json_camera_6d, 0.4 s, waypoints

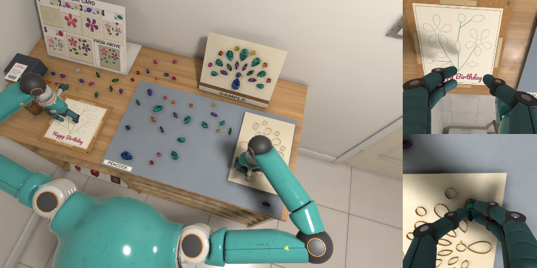R 176 134 991, -1 41 91, -97 -23 10, 12, tips 0 -14 145, 12 15 146, -12 14 147. L -522 -61 1006, -1 39 92, 96 27 -11, 40, tips 0 29 145, 12 -28 147, -12 -28 147. Base. Camera 1812, 1 -40 -92
{"right": {"position": [0.176, 0.134, 0.991], "rotation": [-0.247, 0.884, -0.396, -0.969, -0.227, 0.096], "gripper": 0.012, "thumb": [0.000, -0.014, 0.145], "index": [0.012, 0.015, 0.146], "middle": [-0.012, 0.014, 0.147]}, "left": {"position": [-0.522, -0.061, 1.006], "rotation": [0.287, -0.881, 0.377, 0.958, 0.266, -0.107], "gripper": 0.040, "thumb": [0.000, 0.029, 0.145], "index": [0.012, -0.028, 0.147], "middle": [-0.012, -0.028, 0.147]}, "base": [0.000, 0.000, 0.000]}

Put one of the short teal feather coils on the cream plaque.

{"right": {"position": [0.175, 0.140, 0.998], "rotation": [-0.187, 0.897, -0.401, -0.982, -0.173, 0.072], "gripper": 0.000, "thumb": [0.000, -0.009, 0.143], "index": [0.012, 0.011, 0.145], "middle": [-0.012, 0.011, 0.145]}, "left": {"position": [-0.522, -0.061, 1.006], "rotation": [0.287, -0.881, 0.377, 0.958, 0.266, -0.108], "gripper": 0.040, "thumb": [0.000, 0.030, 0.146], "index": [0.012, -0.028, 0.147], "middle": [-0.012, -0.028, 0.147]}, "base": [0.000, 0.000, 0.000]}
